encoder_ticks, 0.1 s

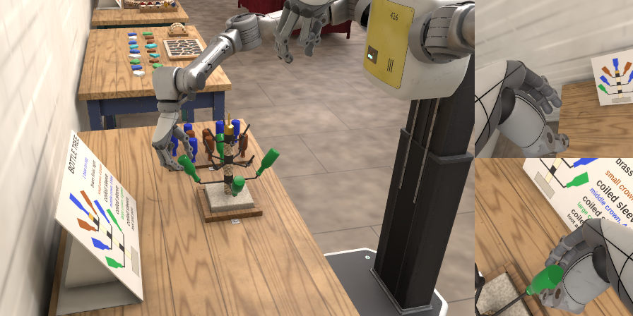R joints 73 25 -75 66 87 -63 28, 705 -2 925, -49 3 -87, 77 49 -42, 29, tips 15 27 134, 26 73 136, 7 73 136, -12 47 60. L joints 104 102 -75 109 -89 80 -120, 529 383 1345, 7 -16 -99, -91 -42 0, 39, tips 14 -23 134, 26 -78 136, 7 -78 136, -11 -43 71. Torso joints 811. Base. Camera 825 1168 1577, -20 -85 -48, -97 22 1
2874,2328,1199,2797,3034,1335,2369,29,15,27,134,26,73,136,7,73,136,-12,47,60,3235,3204,1189,3293,1032,2959,688,39,14,-23,134,26,-78,136,7,-78,136,-11,-43,71,811,0,0,2048

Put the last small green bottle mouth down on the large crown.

2894,2334,1213,2787,3042,1319,2354,36,14,23,134,26,77,136,7,78,136,-12,46,62,3235,3204,1189,3293,1031,2959,688,39,14,-23,134,26,-78,136,7,-78,135,-11,-44,71,811,0,0,2048
